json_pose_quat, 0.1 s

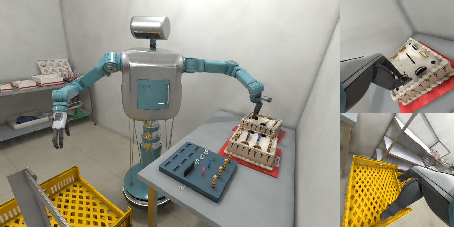R 325 -465 34, 0 0 -100, 100 0 0, 96, tips 15 -12 123, 21 106 124, 4 106 125. L 261 656 106, 0 0 -100, 61 -80 0, 0, tips 15 -36 124, 16 -55 125, 7 -45 63. Base. Camera 1135 -107 506, -90 20 -38, 19 98 5
{"right": {"position": [0.325, -0.465, 0.034], "rotation": [0.000, 0.707, 0.707, 0.000], "gripper": 0.096, "thumb": [0.015, -0.012, 0.123], "index": [0.021, 0.106, 0.124], "middle": [0.004, 0.106, 0.125]}, "left": {"position": [0.261, 0.656, 0.106], "rotation": [0.000, -0.947, -0.320, -0.001], "gripper": 0.000, "thumb": [0.015, -0.036, 0.124], "index": [0.016, -0.055, 0.125], "middle": [0.007, -0.045, 0.063]}, "base": [0.000, 0.000, 0.000]}

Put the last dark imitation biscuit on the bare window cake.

{"left": {"position": [0.259, 0.658, 0.090], "rotation": [0.002, -0.947, -0.320, -0.001], "thumb": [0.016, -0.046, 0.120], "index": [0.018, -0.044, 0.122]}}
